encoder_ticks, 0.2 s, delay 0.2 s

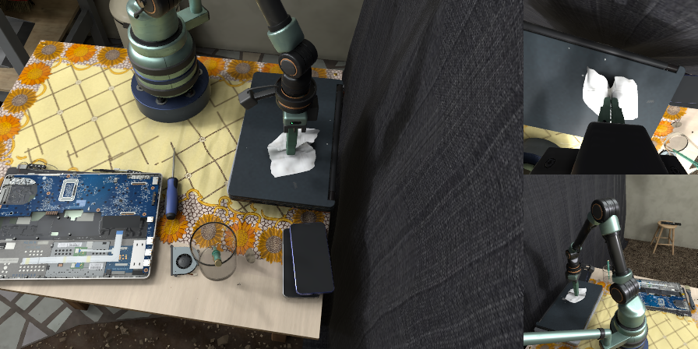R joints -16 18 126 37 -39, 323 92 71, -1 0 -100, 82 -57 -1, 2. Camera 721 -254 802, -44 30 -85, 59 81 -2
1866,2249,3484,2465,1602,2

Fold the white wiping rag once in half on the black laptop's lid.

1866,2163,3471,2564,1602,0
